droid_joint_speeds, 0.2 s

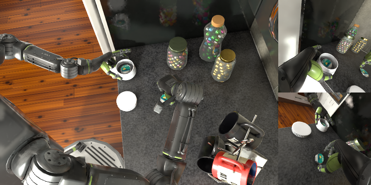R joints 38 46 -25 93 83 -83 -45, 489 -252 38, 1 2 -100, 37 93 2, 34, tips 15 13 125, 15 81 125, 6 44 75, -10 40 66, -22 39 60. L joints 48 35 -82 113 -10 -47 138, 486 -30 22, 27 -80 -53, -96 -26 -8, 92, tips 16 -7 125, 25 -134 107, 6 -95 125, -10 -41 58, -21 -40 53. Torso joints 452. Camera 145 -502 942, 29 34 -90, 62 -78 -9

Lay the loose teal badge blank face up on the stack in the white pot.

[-0.02, -0.03, -0.02, -0.03, -0.03, 0.04, -0.02, 0.65, 0.000, 0.000, 0.000, 0.000, 0.000, 0.000, 0.000, 0.000, 0.000, 0.000, 0.000, 0.000, 0.000, 0.000, 0.000, 0.00, 0.00, 0.00, 0.00, 0.00, 0.00, 0.00, 0.20, 0.000, 0.000, 0.000, 0.000, 0.000, 0.000, 0.000, 0.000, 0.000, 0.000, 0.000, 0.000, 0.000, 0.000, 0.000, 0.000]
